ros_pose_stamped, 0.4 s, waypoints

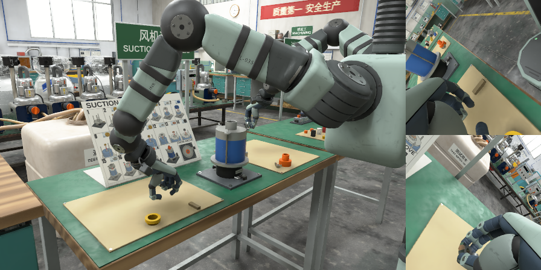R 556 -189 144, 2 -1 -100, 96 -29 2, 6, tips 13 30 103, 20 48 105, 5 48 105, -8 36 47. L 414 351 57, 0 0 -100, 4 100 0, 15, tips 14 -20 90, 14 -59 92, 6 -37 63, -8 -34 55. Base. Camera -164 769 416, 70 -67 -26, -69 -73 1
right_pose: {position: {x: 0.5561, y: -0.1886, z: 0.1444}, orientation: {x: 0.802, y: 0.597, z: 0.004, w: 0.011}}
right_gripper: {position: 0.0059}
right_thumb: {thumb_x: 0.0131, thumb_y: 0.0298, thumb_z: 0.1034}
right_index: {index_x: 0.0203, index_y: 0.0482, index_z: 0.1045}
right_middle: {middle_x: 0.0050, middle_y: 0.0484, middle_z: 0.1050}
right_ring: {ring_x: -0.0083, ring_y: 0.0358, ring_z: 0.0466}
left_pose: {position: {x: 0.4138, y: 0.3511, z: 0.0571}, orientation: {x: 0.019, y: 1.000, z: -0.001, w: 0.002}}
left_gripper: {position: 0.0154}
left_thumb: {thumb_x: 0.0142, thumb_y: -0.0198, thumb_z: 0.0905}
left_index: {index_x: 0.0140, index_y: -0.0590, index_z: 0.0917}
left_middle: {middle_x: 0.0056, middle_y: -0.0366, middle_z: 0.0625}
left_ring: {ring_x: -0.0084, ring_y: -0.0342, ring_z: 0.0550}
base: {forward: 0.0000, left: 0.0000, turn_left: 0.000}

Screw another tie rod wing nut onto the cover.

right_pose: {position: {x: 0.5544, y: -0.0623, z: 0.2016}, orientation: {x: 0.630, y: 0.777, z: 0.010, w: 0.011}}
right_gripper: {position: 0.0000}
right_thumb: {thumb_x: 0.0148, thumb_y: 0.0463, thumb_z: 0.0970}
right_index: {index_x: 0.0178, index_y: 0.0397, index_z: 0.1009}
right_middle: {middle_x: 0.0051, middle_y: 0.0397, middle_z: 0.1003}
right_ring: {ring_x: -0.0083, ring_y: 0.0358, ring_z: 0.0465}
left_pose: {position: {x: 0.4140, y: 0.3509, z: 0.0572}, orientation: {x: 0.019, y: 1.000, z: -0.001, w: 0.002}}
left_gripper: {position: 0.0157}
left_thumb: {thumb_x: 0.0143, thumb_y: -0.0198, thumb_z: 0.0906}
left_index: {index_x: 0.0140, index_y: -0.0593, index_z: 0.0915}
left_middle: {middle_x: 0.0056, middle_y: -0.0366, middle_z: 0.0622}
left_ring: {ring_x: -0.0084, ring_y: -0.0342, ring_z: 0.0551}
base: {forward: 0.0000, left: -0.0001, turn_left: 0.000}
